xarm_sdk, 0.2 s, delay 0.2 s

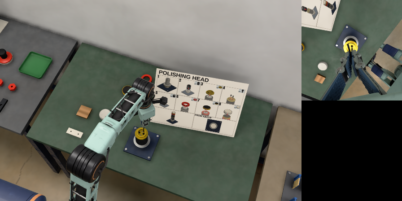R 466 -133 246, -1 0 -100, -80 -60 1, 3. Base. Camera -153 -289 1614, 47 10 -88, 20 -98 0
arm.set_servo_cartesian([466.1, -132.8, 246.2, 179.7, 0.3, -53.3])
arm.set_gripper_position(19)
base.move(0.0, 0.0, 0.0)

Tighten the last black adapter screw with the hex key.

arm.set_servo_cartesian([466.1, -132.8, 226.9, 179.7, 0.3, -52.7])
arm.set_gripper_position(0)
